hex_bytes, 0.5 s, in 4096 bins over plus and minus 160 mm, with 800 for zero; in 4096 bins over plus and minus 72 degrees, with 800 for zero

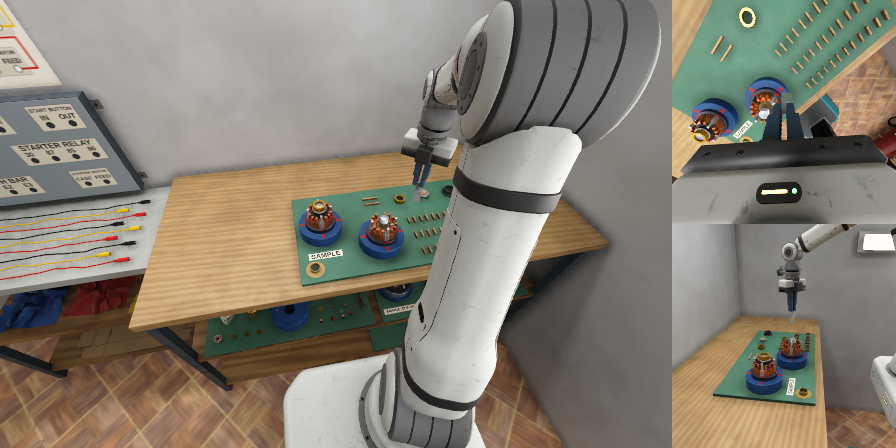R 211 450 552, 0 100 -1, 87 -1 -50, 7. Base. Camera 680, 0 74 67, 100 0 0

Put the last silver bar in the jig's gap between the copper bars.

6844B49B980380CC3CFED800800800
